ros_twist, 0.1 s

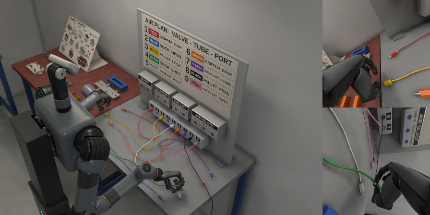R 418 -347 53, 16 -70 -69, 98 7 16, 1, tips 16 33 107, 25 57 109, 6 45 63, -14 43 57. L 449 436 48, 1 -1 -100, -89 -46 0, 9, tips 17 -28 107, 26 -64 109, 6 -44 75, -13 -40 67. Base. Camera -334 -1164 1485, 47 61 -63, 79 -61 0

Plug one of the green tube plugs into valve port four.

right_twist: {linear: {x: 0.095, y: 0.229, z: 0.095}, angular: {x: -0.01, y: -0.02, z: 0.58}}
right_gripper: {position: 0.000}
right_thumb: {thumb_x: 0.003, thumb_y: 0.015, thumb_z: -0.006}
right_index: {index_x: 0.000, index_y: 0.000, index_z: 0.000}
right_middle: {middle_x: 0.000, middle_y: 0.000, middle_z: 0.000}
right_ring: {ring_x: 0.000, ring_y: 0.000, ring_z: 0.000}
left_twist: {linear: {x: 0.000, y: 0.000, z: 0.000}, angular: {x: 0.00, y: 0.00, z: 0.00}}
left_gripper: {position: 0.009}
left_thumb: {thumb_x: 0.000, thumb_y: 0.000, thumb_z: 0.000}
left_index: {index_x: 0.000, index_y: 0.000, index_z: 0.000}
left_middle: {middle_x: 0.000, middle_y: 0.000, middle_z: 0.000}
left_ring: {ring_x: 0.000, ring_y: 0.000, ring_z: 0.000}
cmd_vel: {linear: {x: 0.000, y: 0.000}, angular: {z: 0.00}}
